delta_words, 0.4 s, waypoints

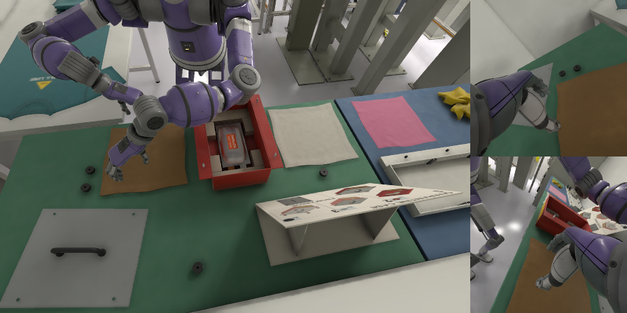R -331 615 576, 3 100 0, 100 -3 -2, 69, tips 15 6 124, 21 89 125, 4 91 125, -13 90 122. L -299 615 351, -2 100 -1, 88 2 48, 65, tips 15 -9 125, 21 -88 125, 4 -89 125, -12 -91 122. Base. Camera 731, 2 84 54, 100 -2 0

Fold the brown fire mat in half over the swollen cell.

R right 1 down 43 tipaway 0 open 1t500499500i500500500m500498500r500499500 L down 44 tipaway 0 open 6t500505500i500499500m500500500r500501500 B500500500
